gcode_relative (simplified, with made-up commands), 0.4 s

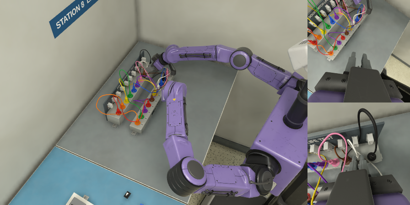R 811 -133 85, 66 14 -74, 21 -98 0, 11. L 518 85 229, 35 -46 -82, -80 -60 0, 21. Base. Camera 100 775 1149, 39 -52 -76, -80 -60 0

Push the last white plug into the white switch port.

T1 G91 G1 X-0.5 Y-0.5 Z0.2 A0.0 B0.2 C0.0 S25.8
